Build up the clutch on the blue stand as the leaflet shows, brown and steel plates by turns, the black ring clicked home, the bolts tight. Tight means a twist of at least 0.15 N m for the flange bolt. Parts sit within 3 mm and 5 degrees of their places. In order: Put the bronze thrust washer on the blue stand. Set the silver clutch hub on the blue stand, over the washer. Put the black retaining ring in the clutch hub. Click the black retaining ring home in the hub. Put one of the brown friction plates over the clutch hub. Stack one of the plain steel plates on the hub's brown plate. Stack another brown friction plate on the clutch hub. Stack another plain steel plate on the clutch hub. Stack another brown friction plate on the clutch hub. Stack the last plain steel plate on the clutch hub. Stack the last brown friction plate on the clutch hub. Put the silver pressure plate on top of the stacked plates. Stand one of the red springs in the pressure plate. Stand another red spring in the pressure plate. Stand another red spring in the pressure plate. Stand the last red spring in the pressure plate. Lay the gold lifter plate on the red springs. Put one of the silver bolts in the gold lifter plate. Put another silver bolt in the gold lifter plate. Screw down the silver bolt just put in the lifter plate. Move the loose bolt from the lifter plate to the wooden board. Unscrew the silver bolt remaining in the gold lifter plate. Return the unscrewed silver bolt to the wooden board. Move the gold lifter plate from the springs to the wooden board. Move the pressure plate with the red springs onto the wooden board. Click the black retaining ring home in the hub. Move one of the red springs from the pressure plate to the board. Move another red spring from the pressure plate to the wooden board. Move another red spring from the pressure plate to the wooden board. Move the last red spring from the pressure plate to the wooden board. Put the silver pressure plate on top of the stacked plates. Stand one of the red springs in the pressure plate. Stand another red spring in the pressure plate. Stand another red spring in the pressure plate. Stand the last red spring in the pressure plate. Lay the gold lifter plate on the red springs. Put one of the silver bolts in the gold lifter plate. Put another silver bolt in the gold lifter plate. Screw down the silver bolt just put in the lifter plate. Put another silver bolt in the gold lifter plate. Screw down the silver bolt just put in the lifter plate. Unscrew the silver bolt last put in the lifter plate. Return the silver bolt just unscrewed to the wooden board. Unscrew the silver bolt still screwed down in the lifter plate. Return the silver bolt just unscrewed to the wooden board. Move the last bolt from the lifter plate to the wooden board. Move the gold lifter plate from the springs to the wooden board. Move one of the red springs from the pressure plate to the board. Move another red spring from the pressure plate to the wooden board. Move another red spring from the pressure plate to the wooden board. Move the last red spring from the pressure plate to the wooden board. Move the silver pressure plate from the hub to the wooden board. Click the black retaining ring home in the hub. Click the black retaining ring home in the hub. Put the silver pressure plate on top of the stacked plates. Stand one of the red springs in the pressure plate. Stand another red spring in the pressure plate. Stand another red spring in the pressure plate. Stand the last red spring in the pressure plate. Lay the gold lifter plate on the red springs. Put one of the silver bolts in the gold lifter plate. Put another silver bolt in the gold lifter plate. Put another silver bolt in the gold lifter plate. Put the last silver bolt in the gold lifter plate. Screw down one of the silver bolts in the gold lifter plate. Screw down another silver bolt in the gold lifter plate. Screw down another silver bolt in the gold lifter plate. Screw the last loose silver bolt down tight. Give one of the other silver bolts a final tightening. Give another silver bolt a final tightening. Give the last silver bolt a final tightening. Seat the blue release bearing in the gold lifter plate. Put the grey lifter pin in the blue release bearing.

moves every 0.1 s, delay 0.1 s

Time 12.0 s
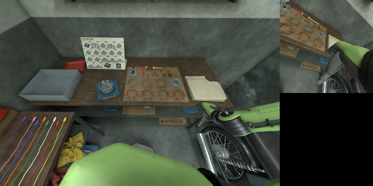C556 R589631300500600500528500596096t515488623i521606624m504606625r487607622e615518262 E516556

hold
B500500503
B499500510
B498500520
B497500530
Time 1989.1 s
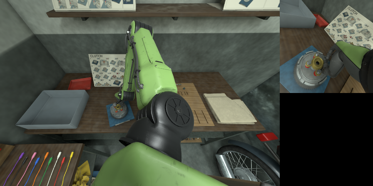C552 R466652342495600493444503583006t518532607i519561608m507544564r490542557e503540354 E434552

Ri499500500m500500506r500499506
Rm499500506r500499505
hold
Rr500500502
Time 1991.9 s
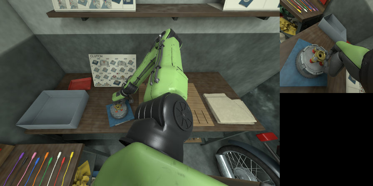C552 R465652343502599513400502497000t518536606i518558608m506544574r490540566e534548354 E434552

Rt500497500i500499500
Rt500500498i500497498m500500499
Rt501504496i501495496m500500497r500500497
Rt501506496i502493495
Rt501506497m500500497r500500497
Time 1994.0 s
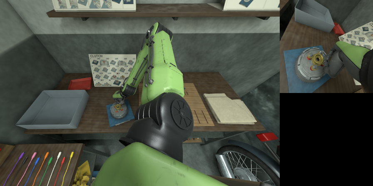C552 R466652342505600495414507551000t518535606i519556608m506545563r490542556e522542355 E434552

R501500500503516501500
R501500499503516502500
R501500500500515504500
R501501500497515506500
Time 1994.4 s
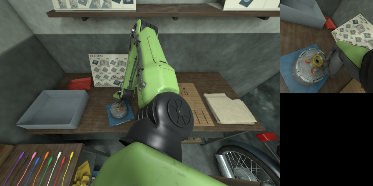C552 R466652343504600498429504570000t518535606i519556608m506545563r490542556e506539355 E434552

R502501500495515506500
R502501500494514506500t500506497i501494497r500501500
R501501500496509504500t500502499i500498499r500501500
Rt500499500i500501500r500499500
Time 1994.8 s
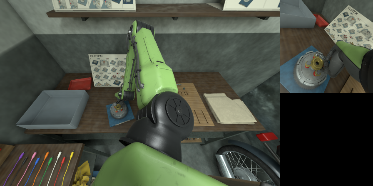C552 R466652342493599491445504584000t518535606i519556608m506545563r490543556e505540355 E434552

Rt500498500i500502500r500499500
Rt500496500i500504500
Rt500497500
Rt500499500i499504500m500499504r500499504
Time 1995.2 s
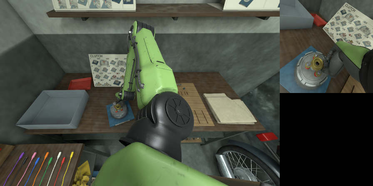C552 R466652342492599490448504585002t518534606i519558608m506545563r490542556e505541355 E434552

Rm500498507r500499505
Rm500498508r500498506
Rm500500506r500499506
Rm500500502
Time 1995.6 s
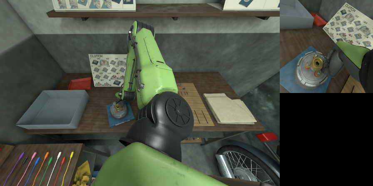C552 R466652342492599491448504585004t518533606i518562608m506543569r490541561e505541355 E434552

Rm500500502r500500503
Rm500500502
R500499500500499500500r500500501
R500499499502496498500
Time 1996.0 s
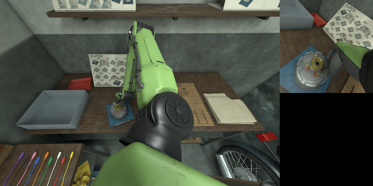C552 R466652342492599491448504585004t518533606i518562608m506542572r490540565e505541355 E434552

R499500499503493497500m500501501
R499500499504491496500
R499500500504490496500
R499500500504488495500
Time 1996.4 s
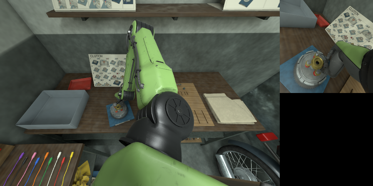C552 R466652342497600494440503580005t518532606i518562608m506543574r490540566e504540354 E434552

R499499500503485494500
R499499499500483496500
R499500500497483497500
R500500500496482500500
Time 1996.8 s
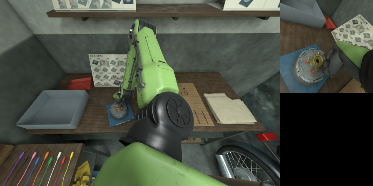C552 R466652342505600498425506566005t518532606i518562608m506543574r490540566e508539355 E434552

R500500500496482502500
R500499500498483504500
R500499499500483506500
R500500499503483505500
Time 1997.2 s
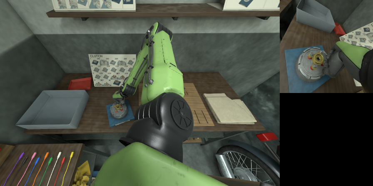C552 R466652342505600494410507543005t518532606i518562608m506543574r490540566e525544355 E434552

R500500499505483503500
R499500499507483501500
R498500499508483499500
R499500499508483498500
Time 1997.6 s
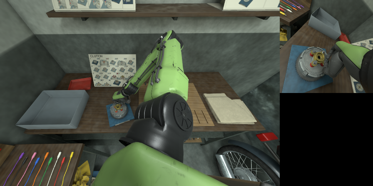C552 R465652342500600502402500519005t518532606i518562608m506543574r490540566e536550353 E434552

R500500499507484498500
R500499499504490499500
hold
R500500500
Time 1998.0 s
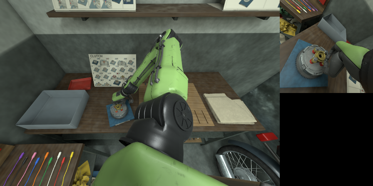C552 R465652342501599512400501498005t518532606i518562608m506543574r490540566e535548354 E434552

Rt500504500i501495500
Rt500505500
Ri501494499
Rt500501500i500494499
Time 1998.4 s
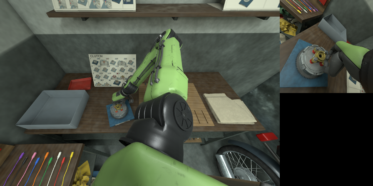C552 R465652342501599512400501497000t517536606i519558608m506543574r490540566e535548354 E434552

Rt500497500i500495500
Rt500499499i500498499
Rt501503497i501496497m500500498r500501498
Rt501507496i501494495m500500497r500500497
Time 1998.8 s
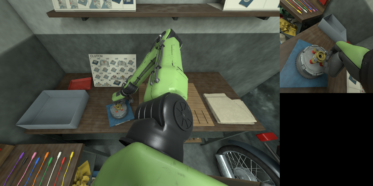C552 R465652342501599512400501497000t517534606i519555608m506543574r490540566e535548354 E434552

Rm500500497
Rt501508497i502492496m500500497r500500497
R500500500500501500500m500500497r500500497
R500500500498506501500m500500497
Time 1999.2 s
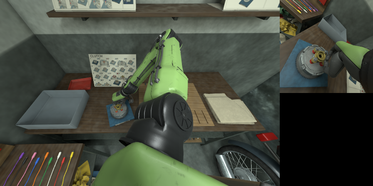C552 R465652342501599512400501498000t518535606i519556608m506544570r490540562e535548354 E434552

R501500500494512501500m500500497r500500497
R501500500493515502500
R501501500493516502500m500500497r500501497
R501501500493517501500
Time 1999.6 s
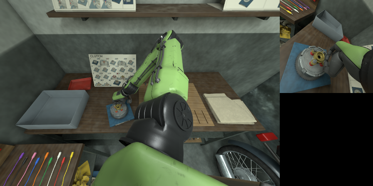C552 R465652342500600504401500515000t518535606i520555609m506544567r490540559e536549354 E434552

R501500500493516499500i500492495m500500497
R501500500495516497500m500501498r500501499
R500500500497516495500
R500500500500517495500
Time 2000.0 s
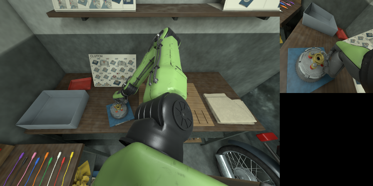C552 R466652342502600495408504539000t518535607i519555608m506544563r490542557e533547354 E434552

R500500499502517496500m500501499r499501499
R501500499503516498500
R501500499504516500500
R501500499503516502500
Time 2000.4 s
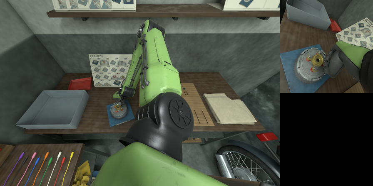C552 R466652342506600496420507560000t518535607i519555608m506545562r489543556e515540355 E434552

R501500499501516503500
R502501499498515505500
R502501499496514506500t500506497i501494497
R501501499497509504500t500502499i500498499
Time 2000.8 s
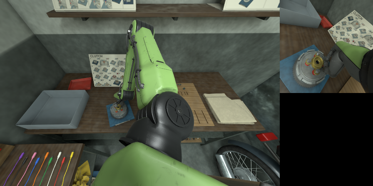C552 R466652342499600495436503577000t518535607i519555608m506545562r489543556e505540354 E434552

Rt500499500i500501500
Rt500497500i500502500
R501500499500500500500t500495501i499504500
Rt500497500
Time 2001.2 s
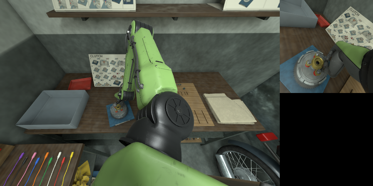C552 R466652342497600493441503580002t518534606i518557608m506545562r489543556e504540354 E434552

hold
Rt500501500i500503500m500499505r500498504
Rt500501500m500499506r501497506
R499500500m500500506r501497507
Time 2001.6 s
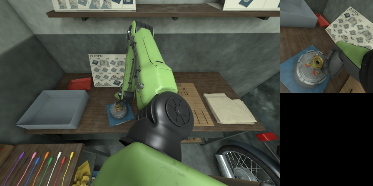C552 R466652342497600494441503581006t518532607i518561608m506545565r489542558e504540354 E434552

Rm500500506r500499506
R500500500i500499500m500499505
Rm500499505r500501503
R500500500500499500500m500500502
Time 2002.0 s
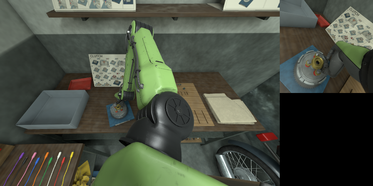C552 R466652342497600494441503581005t518532607i518562608m506544572r490540565e504540354 E434552

R499500500502493497500m500500501
R499500500504487495500
R499499500503484494500
R499499500501484496500
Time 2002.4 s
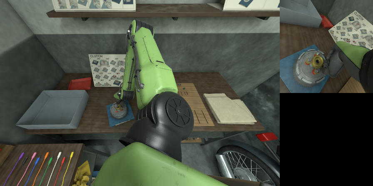C552 R466652342503600497431504572005t518533607i518561608m506544574r490541566e504540354 E434552

R499500500498484497500
R500500500497483499500
R500500500497484501500
R500500500497484503500
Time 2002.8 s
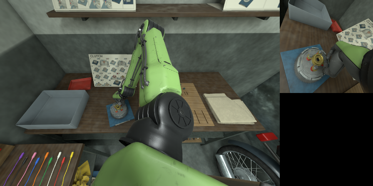C552 R466652342507600496416508553005t518533607i518561608m506543574r490541566e515540355 E434552

R499500500498484505500
R499500500500484506500
R499500500503484505500
R499500499505484503500
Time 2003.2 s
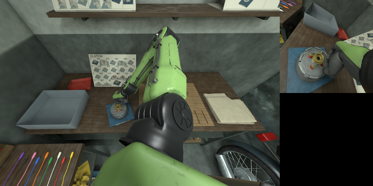C552 R466652342501600495405503531005t518533607i518561608m506543574r490541566e531547354 E434552

R499500498507484501500
R499500499507485499500
R499500499507485498500
R499501499506485499500
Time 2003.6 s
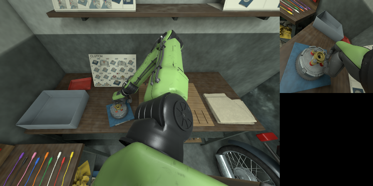C552 R465652343501600505400500508005t518533607i518561608m506543574r490541566e536549354 E434552

R500500499504491499500
hold
R500500500
Rt500504500i500495500
